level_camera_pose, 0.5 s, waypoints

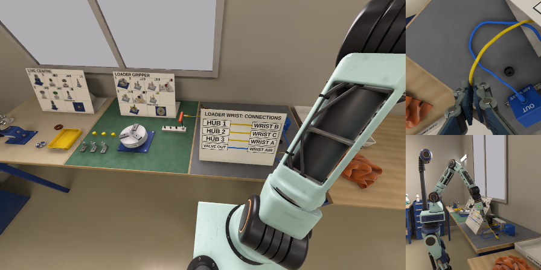R 529 567 374, 15 95 26, -87 0 50, 4. Base. Camera 1560, 0 79 62, 100 0 0
R632642344515595526413500550004 B500500500

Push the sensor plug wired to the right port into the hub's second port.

R628658333513595529409500541000
